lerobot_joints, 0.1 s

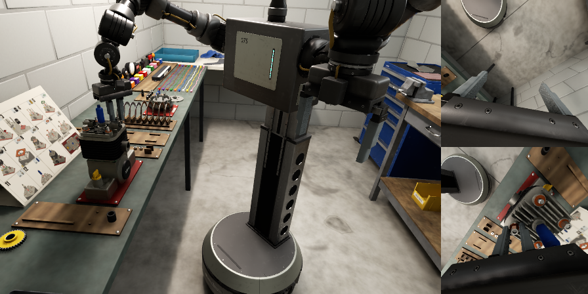R joints 116 16 -127 88 -62 26 -119, 585 -182 1064, 0 0 -100, 99 17 0, 21. L joints -20 135 20 103 -72 39 126, 439 485 1226, 0 0 -100, 0 100 0, 110. Torso joints 796. Base. Camera 866 689 1442, -57 -66 -49, -77 63 5
{"right_j1.pos": 115.9, "right_j2.pos": 15.6, "right_j3.pos": -126.6, "right_j4.pos": 87.5, "right_j5.pos": -61.8, "right_j6.pos": 26.1, "right_j7.pos": -119.5, "right_grip.pos": 19, "left_j1.pos": -19.7, "left_j2.pos": 135.4, "left_j3.pos": 20.0, "left_j4.pos": 103.2, "left_j5.pos": -71.9, "left_j6.pos": 39.1, "left_j7.pos": 125.9, "left_grip.pos": 100, "t1.pos": 795.6, "forward.pos": 0.0, "left.pos": 0.0, "turn_left.pos": 0.0}

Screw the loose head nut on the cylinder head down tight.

{"right_j1.pos": 116.7, "right_j2.pos": 15.0, "right_j3.pos": -128.6, "right_j4.pos": 87.9, "right_j5.pos": -59.7, "right_j6.pos": 26.8, "right_j7.pos": -142.6, "right_grip.pos": 0, "left_j1.pos": -19.8, "left_j2.pos": 135.2, "left_j3.pos": 20.0, "left_j4.pos": 103.3, "left_j5.pos": -71.8, "left_j6.pos": 39.0, "left_j7.pos": 125.9, "left_grip.pos": 100, "t1.pos": 796.4, "forward.pos": 0.2, "left.pos": 0.0, "turn_left.pos": 0.0}
